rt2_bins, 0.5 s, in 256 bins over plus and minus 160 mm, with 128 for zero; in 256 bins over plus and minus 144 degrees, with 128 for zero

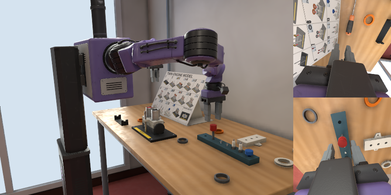R 438 -288 120, 0 0 -100, 100 -2 0, 46. L 452 260 231, 0 0 -100, -100 4 0, 18. Base. Camera -248 -1070 416, 42 89 -19, 90 -44 -4

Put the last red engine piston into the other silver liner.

0 127 127 116 128 128 128 130 128 128 128 128 128 128 207 128 128 128
